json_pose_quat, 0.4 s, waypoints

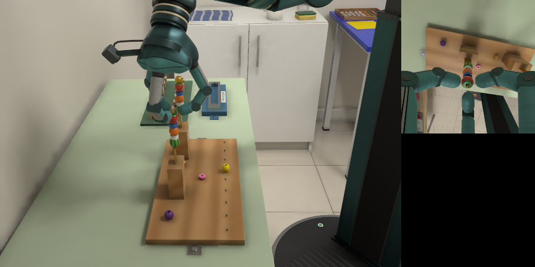R 607 -63 184, 0 0 -100, -84 -55 0, 24, tips 0 -20 136, 17 10 137, -17 10 137. Base. Camera 927 484 504, -50 -71 -49, -81 58 -3
{"arm": {"position": [0.607, -0.063, 0.184], "rotation": [0.001, 0.880, -0.475, 0.002], "gripper": 0.024, "thumb": [0.000, -0.020, 0.136], "index": [0.017, 0.010, 0.137], "middle": [-0.017, 0.010, 0.137]}, "base": [0.000, 0.000, 0.000]}

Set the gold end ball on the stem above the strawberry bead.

{"arm": {"position": [0.583, -0.075, 0.202], "rotation": [0.025, 0.917, -0.398, 0.030]}, "base": [-0.001, 0.000, 0.000]}
